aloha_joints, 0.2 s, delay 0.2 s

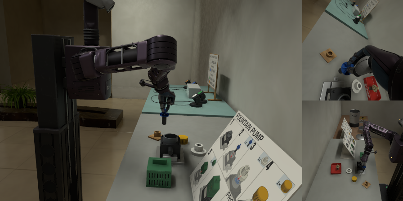R joints 105 31 -115 133 54 -43 59, 371 38 183, 1 1 -100, 49 87 1, 5, tips 13 29 104, 20 44 105, 5 49 105, -8 35 49, -18 34 45. Torso joints 683. Base. Camera 328 -1035 473, -2 97 -23, 100 2 3
[1.835, 0.535, -2.007, 2.313, 0.943, -0.754, 1.028, 0.06, 0.013, 0.029, 0.104, 0.020, 0.044, 0.105, 0.005, 0.049, 0.105, -0.008, 0.035, 0.049, -0.018, 0.034, 0.045, 0.683, 0.000, 0.000, 0.000]

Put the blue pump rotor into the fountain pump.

[1.961, 0.822, -2.212, 2.272, 1.237, -0.527, 0.479, 0.00, 0.013, 0.035, 0.103, 0.019, 0.042, 0.105, 0.005, 0.045, 0.103, -0.008, 0.035, 0.049, -0.018, 0.034, 0.045, 0.683, 0.000, 0.000, 0.000]
